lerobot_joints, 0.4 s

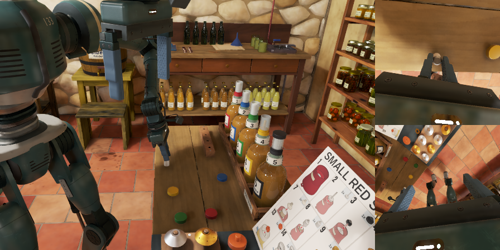R joints 117 13 -97 62 -66 102 -130, 526 -69 508, 0 0 -100, 0 -100 0, 110. L joints 18 76 -69 122 28 -58 91, 286 349 50, 23 11 -97, 43 -90 0, 21. Torso joints 450. Base. Camera 813 -419 655, -44 77 -45, 86 51 3
{"right_j1.pos": 117.5, "right_j2.pos": 13.0, "right_j3.pos": -96.9, "right_j4.pos": 61.6, "right_j5.pos": -66.0, "right_j6.pos": 102.1, "right_j7.pos": -130.5, "right_grip.pos": 100, "left_j1.pos": 18.0, "left_j2.pos": 75.6, "left_j3.pos": -69.5, "left_j4.pos": 122.0, "left_j5.pos": 28.0, "left_j6.pos": -58.2, "left_j7.pos": 90.7, "left_grip.pos": 19, "t1.pos": 450.4, "forward.pos": 0.0, "left.pos": 0.0, "turn_left.pos": 0.0}

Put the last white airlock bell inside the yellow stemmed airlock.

{"right_j1.pos": 117.5, "right_j2.pos": 13.0, "right_j3.pos": -96.9, "right_j4.pos": 61.6, "right_j5.pos": -66.0, "right_j6.pos": 102.1, "right_j7.pos": -130.4, "right_grip.pos": 100, "left_j1.pos": 26.6, "left_j2.pos": 79.3, "left_j3.pos": -63.2, "left_j4.pos": 123.3, "left_j5.pos": 43.8, "left_j6.pos": -63.4, "left_j7.pos": 80.0, "left_grip.pos": 17, "t1.pos": 450.5, "forward.pos": 0.0, "left.pos": 0.1, "turn_left.pos": 0.0}
